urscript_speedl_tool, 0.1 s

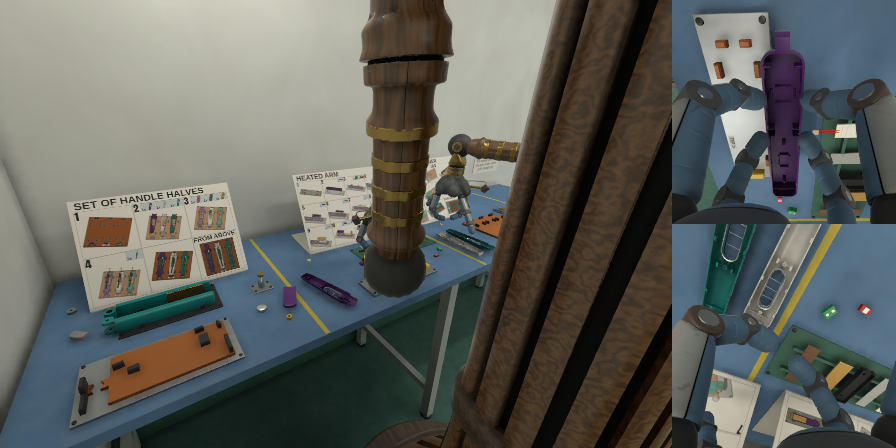R 441 437 1093, 0 100 0, -97 0 -24, 23, tips 0 -21 163, 146 0 157, 0 21 163, -146 0 157. L 156 470 861, 0 100 -1, -97 0 25, 53, tips 0 36 178, 38 -1 178, 1 -37 178, -36 1 178. Base. Camera 1339, 1 39 92, 100 -2 0

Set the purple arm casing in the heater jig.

speedl(in_tool([0.000, 0.000, 0.000, 0.00, 0.00, 0.00]), a=5) # right
rq_move(225) # right
set_thumb([0.000, 0.000, 0.000]) # right
set_index([0.000, 0.000, 0.000]) # right
set_middle([0.000, 0.000, 0.000]) # right
set_ring([0.000, 0.000, 0.000]) # right
speedl(in_tool([0.013, -0.015, 0.008, 0.00, 0.00, 0.00]), a=5) # left
rq_move(205) # left
set_thumb([0.000, 0.000, 0.000]) # left
set_index([0.000, 0.000, 0.000]) # left
set_middle([0.000, 0.000, 0.000]) # left
set_ring([0.000, 0.000, 0.000]) # left
set_base([0.000, 0.000, 0.00])
